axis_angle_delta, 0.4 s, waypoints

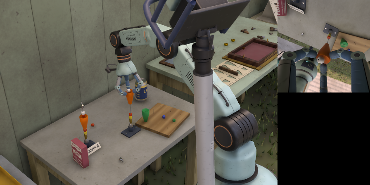R 545 -13 222, -29 7 -95, -4 -100 -6, 34, tips 0 -28 135, 22 12 133, -19 10 132. Base. Camera -591 917 1119, 65 -56 -52, -66 -75 -2

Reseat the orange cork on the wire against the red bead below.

position: -0.1 0.2 0.2; rotation: 0.54 0.54 0.65 0.1; gripper: 2.0; thumb: 0.0 -0.2 0.0; index: -0.6 -0.3 -0.3; middle: 0.4 -0.2 -0.2
base: 0.0 0.0 0.0
